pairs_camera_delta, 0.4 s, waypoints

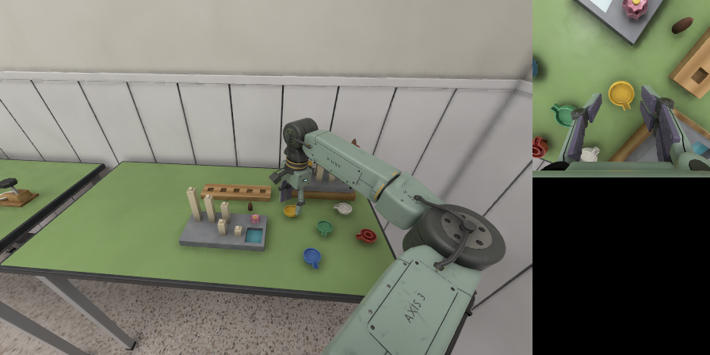R 84 83 686, -2 81 59, -50 -52 69, 62. Base. Camera 530, 0 -81 -59

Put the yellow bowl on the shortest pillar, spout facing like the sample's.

position x=+0 y=+8 z=+6 rotation rx=-0.1 ry=+0.0 rz=-1.4
